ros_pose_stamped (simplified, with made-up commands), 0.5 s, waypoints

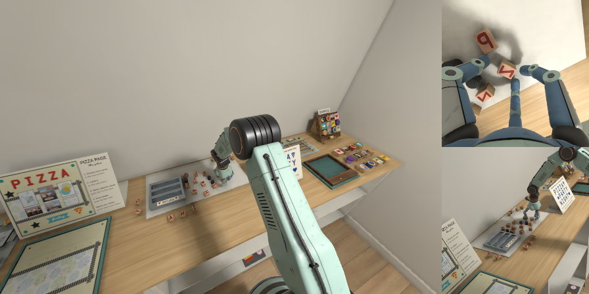R 569 -66 34, 11 -17 -98, -85 -53 0, 44, tips 0 -55 145, 15 9 146, -15 9 146. Base. Camera 49 177 736, 73 -30 -62, -38 -93 0
pose: {position: {x: 0.5685, y: -0.0659, z: 0.0337}, orientation: {x: 0.870, y: -0.482, z: 0.088, w: 0.050}}
gripper: {position: 0.0437}
thumb: {thumb_x: 0.0000, thumb_y: -0.0548, thumb_z: 0.1450}
index: {index_x: 0.0151, index_y: 0.0085, index_z: 0.1459}
middle: {middle_x: -0.0151, middle_y: 0.0086, middle_z: 0.1460}
base: {forward: 0.0000, left: 0.0000, turn_left: 0.000}

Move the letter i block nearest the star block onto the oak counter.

gripper: {position: 0.0311}
thumb: {thumb_x: 0.0000, thumb_y: -0.0437, thumb_z: 0.1464}
index: {index_x: 0.0125, index_y: 0.0069, index_z: 0.1465}
middle: {middle_x: -0.0124, middle_y: 0.0069, middle_z: 0.1466}
